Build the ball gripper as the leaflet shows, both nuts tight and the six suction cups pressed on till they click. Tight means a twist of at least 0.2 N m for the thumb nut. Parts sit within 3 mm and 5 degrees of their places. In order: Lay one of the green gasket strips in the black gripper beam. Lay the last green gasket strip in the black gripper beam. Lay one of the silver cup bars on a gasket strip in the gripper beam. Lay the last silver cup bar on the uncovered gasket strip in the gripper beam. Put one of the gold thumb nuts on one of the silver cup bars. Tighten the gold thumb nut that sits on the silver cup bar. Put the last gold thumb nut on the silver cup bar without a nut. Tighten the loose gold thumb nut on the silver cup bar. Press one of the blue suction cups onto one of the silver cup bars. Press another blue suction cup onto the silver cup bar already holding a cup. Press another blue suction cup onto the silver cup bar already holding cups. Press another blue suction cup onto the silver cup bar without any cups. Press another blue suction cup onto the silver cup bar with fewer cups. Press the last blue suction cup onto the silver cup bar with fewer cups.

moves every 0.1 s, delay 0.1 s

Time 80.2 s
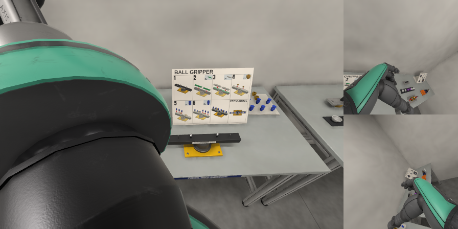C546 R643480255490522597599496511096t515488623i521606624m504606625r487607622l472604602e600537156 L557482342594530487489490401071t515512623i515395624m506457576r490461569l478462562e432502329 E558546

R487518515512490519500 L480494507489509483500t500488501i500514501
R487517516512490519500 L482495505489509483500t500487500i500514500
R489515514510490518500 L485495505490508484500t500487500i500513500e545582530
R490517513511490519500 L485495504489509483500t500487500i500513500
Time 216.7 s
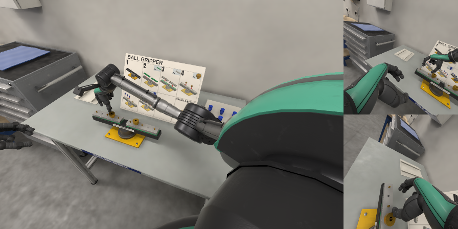C544 R427612376500600499430501571051t516520624i524586626m506586625r490541566l479539559e519579321 L386598320566564539551500414040t515481624i524425625m507426625r490460566l478461559e416591216 E458543

R509500491t496488500
R505499489t503492500
R500500489t505494500
R496500490t506498501
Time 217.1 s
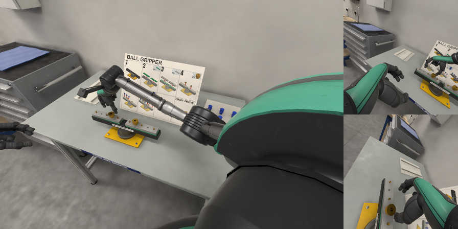C544 R430612374500600499429501571062t508510624i524586626m506586625r490541566l479539559e522582321 L386598320566564539551500414040t515481624i524425625m507426625r490460566l478461559e416591216 E458543

R492500492t507500501
R491499494t506502501
R489499497t506504501
R488499501t505506501
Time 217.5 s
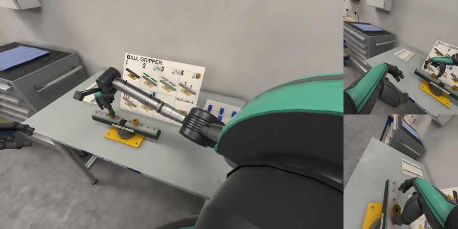C544 R428612370501600499429501570069t513503624i524586626m506586625r490541566l479539559e521582320 L386597320566565539551500414040t515481624i524425625m507426625r490460566l478461559e416591216 E458543

R489500506t504507500
R492500509t502509500
R497500511t500509500
R500500512t497509500
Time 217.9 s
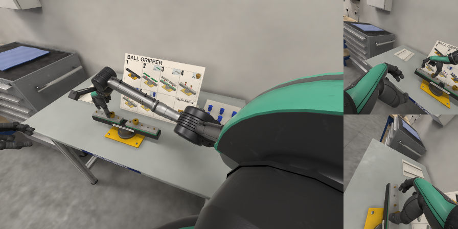C544 R425612371501600499429501571068t519503624i524586626m506586625r490541566l479539559e517581320 L386597320566564539551500414040t515481624i524425625m507426625r490460566l478461559e416591216 E458543

R505500512t495507500
R507499513t492505500
R505498516t490502500
R502498519t488499500
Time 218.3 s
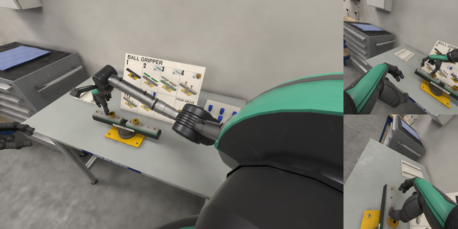C544 R425612375500600499429501571058t525513624i524586626m506586625r490541566l479539559e517579321 L386598320566564539551500414040t515481624i524425625m507426625r490460566l478461559e416591216 E458543

R511498513t491496499
R523498503t499495500
R527499490t502496500
R521499479t502497500
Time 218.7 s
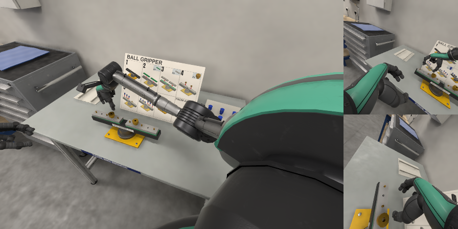C544 R429612379501600499429501571061t513510624i524586626m506586625r490541566l479539559e519579322 L386598320566564539551500414040t515481624i524425625m507426625r490460566l478461559e416591216 E458543

R508500472
R497500472
R492500481
hold
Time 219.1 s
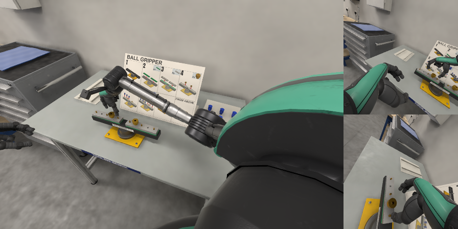C544 R433611370500600500429500571064t514507624i524586626m506586625r490541566l479539559e526584320 L386597320566564539551500414040t515481624i524425625m507426625r490460566l478461559e416591216 E458543

hold
hold
hold
hold
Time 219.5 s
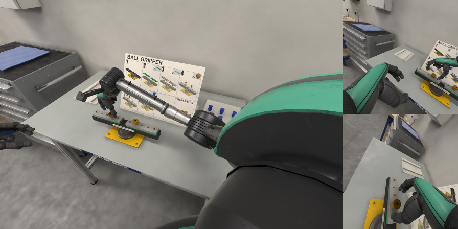C544 R432612368500600499429501571064t514507624i524586626m506586625r490541566l479539559e525584319 L386598320566564539551500414040t515481624i524425625m507426625r490460566l478461559e416591216 E458543

R500500499500493500500t501504500i500499500m500497500
R501501498500485501500t501509500i500493500m500492500
R502501499500481501500t500513500i500490500m500488500
R502501498499481501500t500512500i500489500m500488500
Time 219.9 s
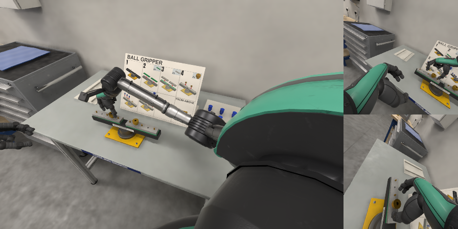C544 R433612368500600500423501564057t515511624i524584626m506583625r490541566l479539559e527584320 L386598320566564539551500414040t515481624i524425625m507426625r490460566l478461559e416591216 E458543

R502500499499481501500t500504500i500495500m500495500
R502501499500481501500t500502500i500494500m500496500
R502501498500481501500t500502500
R502501498500481500500t500501500i500498500
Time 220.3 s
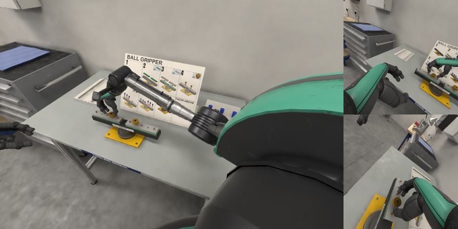C544 R433612367500600499409500541038t515520624i524574626m506573625r490541566l479539559e528583322 L386598320566564539551500414040t515481624i524425625m507426625r490460566l478461559e416591216 E458543

R502501498499481500500t500506499i500496499m500496499r500500499l500501499
R502501499499481501500t499500500i500499500m500499500r500499500l500501500
R501501498499481501500t500501500
R501500498500483501500i500501500l500500501
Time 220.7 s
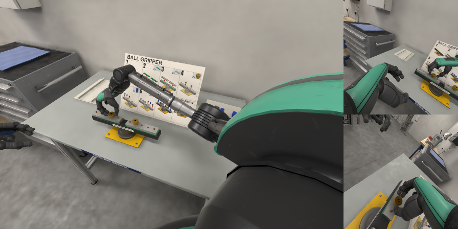C544 R434613367500600499401500515030t515524624i524569625m506569625r490541566l479539559e528581323 L386598320566564539551500414040t515481624i524425625m507426625r490460566l478461559e416591216 E458543

R501500499500489500500m500501500
R501500499500495500500
hold
hold
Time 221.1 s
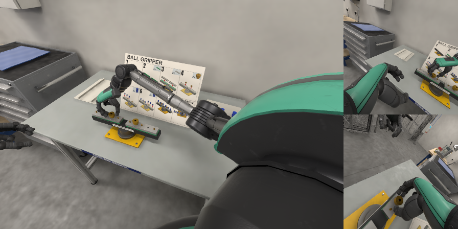C544 R434613366499600499400499499032t515523624i524570625m506570625r490540566l478539560e527579324 L386598320566564539551500414040t515481624i524425625m507426625r490460566l478461559e416591216 E458543

hold
Rt500504500i500495500m500495500
R500500500500501500500
Rt500504500i500495500m500495500
R500500500500501500500t500504500i500495500m500495500
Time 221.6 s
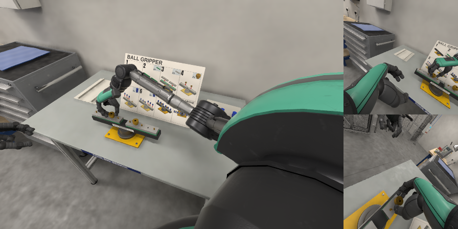C544 R434613366499600499400499499024t515527624i524566625m506566625r490540566l478539560e527579324 L386598320566564539551500414040t515481624i524425625m507426625r490460566l478461559e416591216 E458543

R501500500500501500500i500495500m500495500
Rt500499500i500495500m500500499
R501500500500501500500t501510497i499495498m500495497r500500499l501500499
R501500500500503500500t502521493i498491496m499489495r500500497l501500497
